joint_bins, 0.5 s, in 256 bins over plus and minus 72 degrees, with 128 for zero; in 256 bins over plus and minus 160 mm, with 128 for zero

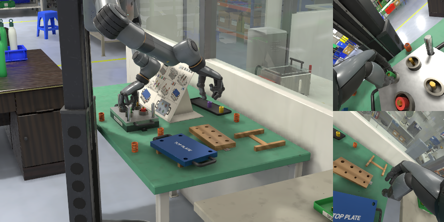R joints 18 80 -60 126 19 -36 57, 462 -221 252, 0 0 -100, 92 40 1, 24, tips 17 26 124, 25 67 124, 6 67 124, -13 40 66. L joints -1 50 -74 122 52 -68 -90, 97 102 86, -1 -2 -100, 89 46 -2, 14, tips 17 -30 124, 25 -60 125, 6 -60 125, -14 -43 57. Torso joints 925. Base. Camera 419 -2049 828, -6 94 -33, 100 7 -1

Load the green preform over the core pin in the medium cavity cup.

128 128 128 128 128 128 128 65 128 128 128 128 128 128 128 128 128 128 128 128 128 127 128 126 128 129 127 0 128 128 128 128 128 128 128 128 128 128 128 128 128 128 128 128
